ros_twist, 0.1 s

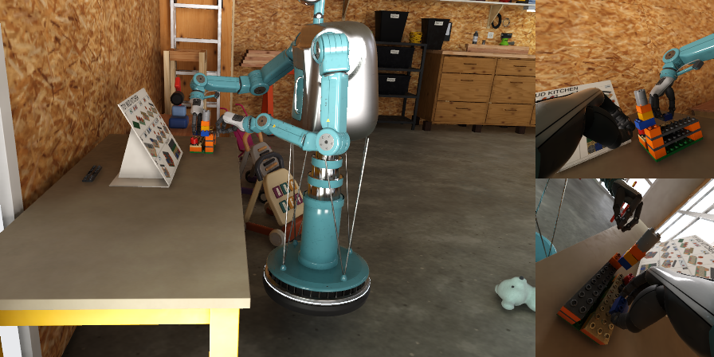R 532 -211 791, 2 0 -100, 9 100 0, 26, tips 15 27 124, 21 68 125, 4 68 125. L 425 -30 837, 41 -65 -64, -81 6 -58, 0, tips 11 -41 122, 21 -48 125, 4 -51 126. Base. Camera 442 1774 1223, -11 -95 -31, -99 10 5

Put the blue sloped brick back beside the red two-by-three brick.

right_twist: {linear: {x: -0.007, y: 0.000, z: -0.015}, angular: {x: -0.06, y: 0.07, z: 0.07}}
right_gripper: {position: 0.011}
right_thumb: {thumb_x: 0.000, thumb_y: 0.000, thumb_z: 0.000}
right_index: {index_x: 0.000, index_y: 0.000, index_z: 0.000}
right_middle: {middle_x: 0.000, middle_y: 0.000, middle_z: 0.000}
left_twist: {linear: {x: 0.000, y: 0.000, z: 0.000}, angular: {x: 0.00, y: 0.00, z: 0.00}}
left_gripper: {position: 0.000}
left_thumb: {thumb_x: 0.000, thumb_y: 0.000, thumb_z: 0.000}
left_index: {index_x: 0.000, index_y: 0.000, index_z: 0.000}
left_middle: {middle_x: 0.000, middle_y: 0.000, middle_z: 0.000}
cmd_vel: {linear: {x: 0.000, y: 0.000}, angular: {z: 0.00}}
